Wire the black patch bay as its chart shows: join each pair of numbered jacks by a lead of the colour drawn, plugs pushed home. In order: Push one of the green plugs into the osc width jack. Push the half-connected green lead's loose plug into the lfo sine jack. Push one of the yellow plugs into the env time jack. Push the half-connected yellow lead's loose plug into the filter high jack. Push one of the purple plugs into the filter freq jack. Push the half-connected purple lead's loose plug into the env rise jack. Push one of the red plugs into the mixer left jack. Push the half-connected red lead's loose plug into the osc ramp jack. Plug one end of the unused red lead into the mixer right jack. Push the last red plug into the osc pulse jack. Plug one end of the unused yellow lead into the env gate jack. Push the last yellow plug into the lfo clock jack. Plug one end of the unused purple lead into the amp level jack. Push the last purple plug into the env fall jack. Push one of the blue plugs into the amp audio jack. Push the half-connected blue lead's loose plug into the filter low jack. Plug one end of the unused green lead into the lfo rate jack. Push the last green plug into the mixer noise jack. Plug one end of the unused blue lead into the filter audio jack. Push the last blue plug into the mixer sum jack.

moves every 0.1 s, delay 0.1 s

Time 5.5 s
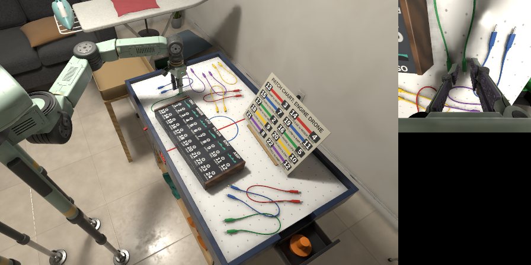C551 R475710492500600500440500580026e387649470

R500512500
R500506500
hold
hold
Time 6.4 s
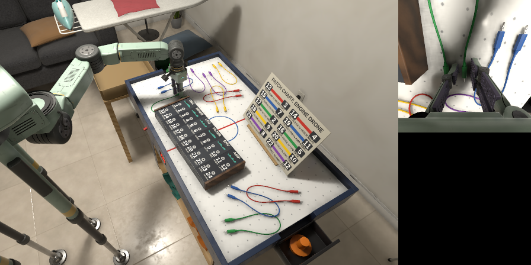C551 R475716492500600500440500580026e387652470

R500505500
R500500500
hold
hold
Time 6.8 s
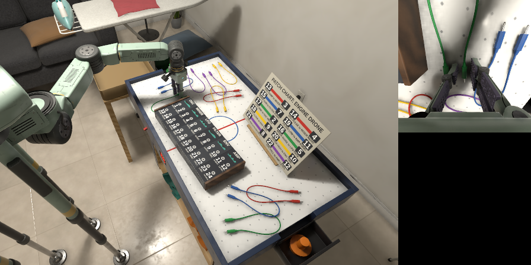C551 R475716492500600500440500580026e387652470

hold
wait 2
R500500499501500499500
R500500499501500499490
R500500500500500500481
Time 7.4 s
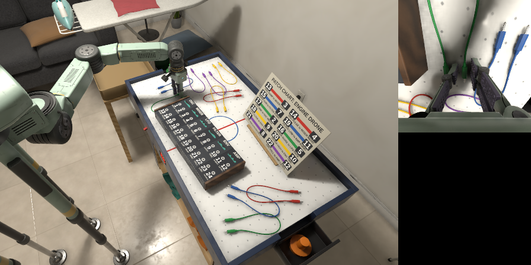C551 R475716492500600501440500580026e387652470

hold
hold
hold
hold
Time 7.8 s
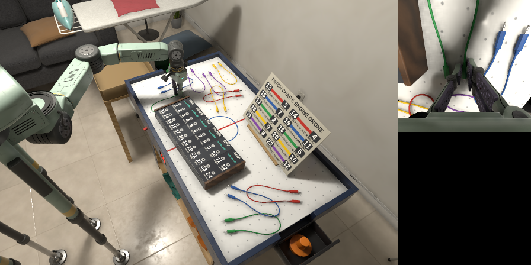C551 R475716492500600500440500580011e387652470

hold
hold
R500494500
R500486500500499499500
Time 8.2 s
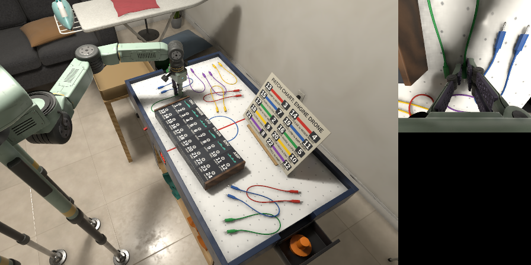C551 R475716492500600500440500580011e387652470

R499473500500497498500
R499463500500493498500
R500451501499487497500
R499441501498481495500
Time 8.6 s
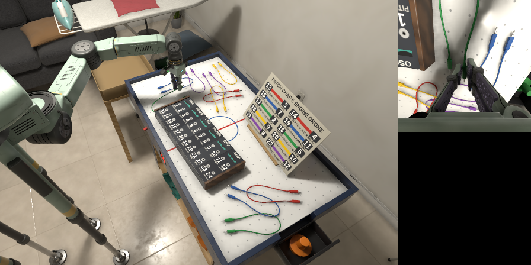C551 R475704492503600500434501575011e385647470

R498433503496473493500
R498429503495467492500
R499428504492461492500
R499427505490456491500
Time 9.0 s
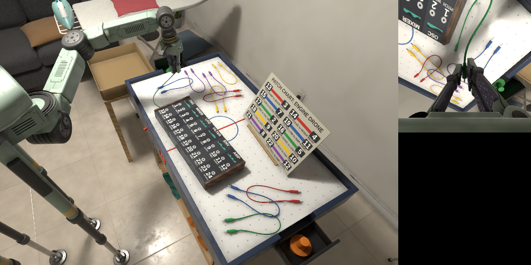C551 R474676493513599498410513542011e382635468

R499427506489455491500
R498428506487455491500
R498429507486456492500
R498433508485457493500
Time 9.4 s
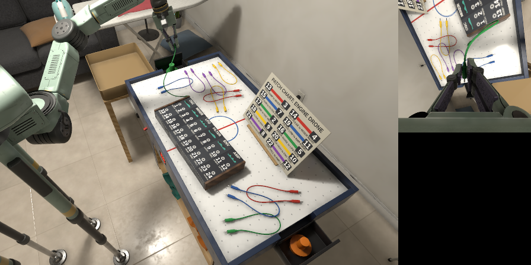C551 R473645495528596495406526477011e380623464

R498443510484460494500
R497457511484463495500
R496481513486469497500
R497501513488474498500
